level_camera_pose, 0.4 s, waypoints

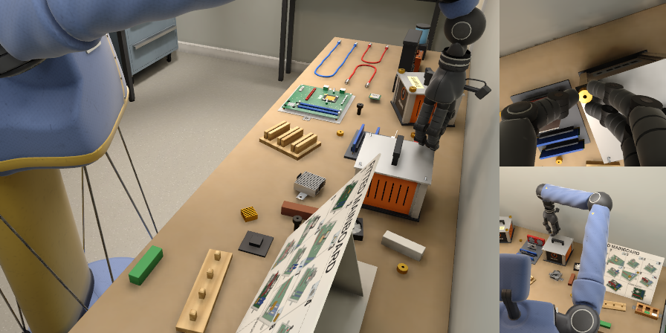R 437 524 873, 1 100 0, -70 1 -71, 8, tips 0 -16 177, 15 15 178, -15 14 177. Base. Camera 662, 0 57 82, 100 -1 0
R609631468501600500430501429008t500500500i500500500m500500500 B500500500

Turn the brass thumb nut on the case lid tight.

R609631468500600500400500500000t500507497i500496499m500499500
